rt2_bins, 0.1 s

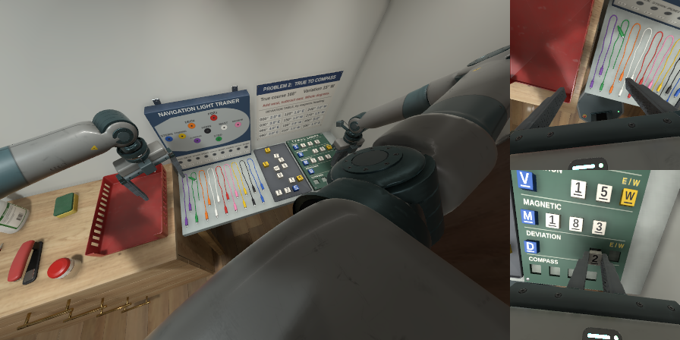R 229 -739 47, 0 0 -100, -42 -91 0, 25. L 559 -21 222, 0 0 -100, 0 -100 0, 128. Base. Camera 108 -53 750, 43 -39 -81, -67 -74 0

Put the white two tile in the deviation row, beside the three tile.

0 128 128 126 128 128 129 255 128 128 128 128 128 128 0 128 128 128
